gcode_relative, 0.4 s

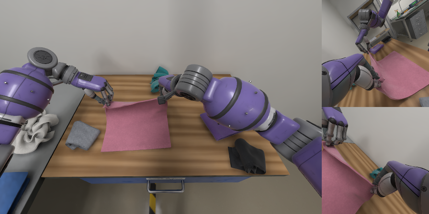R 528 -14 930, 16 7 -98, 92 36 18, 0, tips 15 40 125, 21 52 126, 3 47 126, -12 47 121. L 514 218 919, 0 -21 -98, -2 98 -21, 0, tips 17 -37 125, 22 -51 126, 4 -48 123, -12 -47 120. Base. Head 0 50. Camera 166 0 1302, 64 0 -77, 0 -100 0

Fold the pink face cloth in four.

T1 G91 G1 X-28.7 Y-2.6 Z-10.7 A1.5 B-4.2 C-1.3 S0.0
T2 G91 G1 X-20.8 Y-1.1 Z-12.3 A2.4 B-0.5 C-4.4 S0.0
